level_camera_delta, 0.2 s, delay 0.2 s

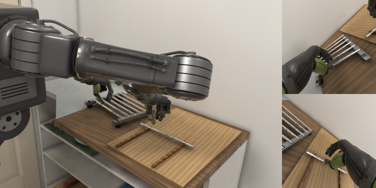R 75 451 892, 11 99 11, 68 -16 72, 14, tips 15 32 124, 24 61 125, 7 61 125, -10 40 66, -21 39 59. L -136 451 1052, 17 98 13, -76 21 -61, 13, tips 15 -32 124, 24 -61 125, 6 -61 125, -10 -41 66, -21 -39 60. Base. Camera 524, 1 37 93, 100 -4 0

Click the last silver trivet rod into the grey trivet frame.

R536523469501497499499t499500500i500500500m500499500r500500500l500500500 L503538493500500500499t500500500i500501501m500500500r500500499l500500499 B500500500
